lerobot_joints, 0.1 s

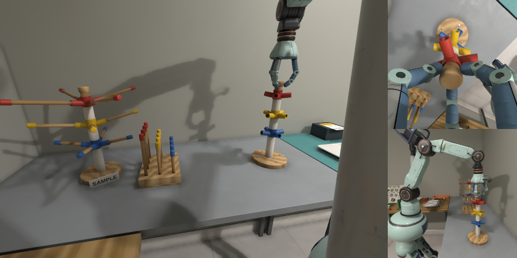R joints 14 19 84 2 70 162, 500 -120 342, 0 0 -100, -100 -6 0, 31, tips 0 -25 146, 20 10 146, -21 11 146. Torso joints 285. Base. Camera -135 335 401, 93 -16 -33, -18 -98 -2
{"j1.pos": 13.8, "j2.pos": 18.5, "j3.pos": 83.8, "j4.pos": 1.8, "j5.pos": 70.3, "j6.pos": 162.5, "grip.pos": 22, "thumb_x.pos": 0.0, "thumb_y.pos": -24.8, "thumb_z.pos": 146.3, "index_x.pos": 19.6, "index_y.pos": 9.9, "index_z.pos": 145.6, "middle_x.pos": -20.8, "middle_y.pos": 11.1, "middle_z.pos": 146.1, "t1.pos": 285.1, "forward.pos": 0.0, "left.pos": 0.0, "turn_left.pos": 0.0}

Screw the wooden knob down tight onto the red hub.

{"j1.pos": 13.8, "j2.pos": 18.5, "j3.pos": 83.9, "j4.pos": 1.8, "j5.pos": 70.3, "j6.pos": 162.2, "grip.pos": 23, "thumb_x.pos": 0.0, "thumb_y.pos": -25.7, "thumb_z.pos": 146.0, "index_x.pos": 20.6, "index_y.pos": 11.6, "index_z.pos": 145.5, "middle_x.pos": -21.5, "middle_y.pos": 11.5, "middle_z.pos": 145.9, "t1.pos": 285.1, "forward.pos": -0.1, "left.pos": 0.1, "turn_left.pos": 0.0}
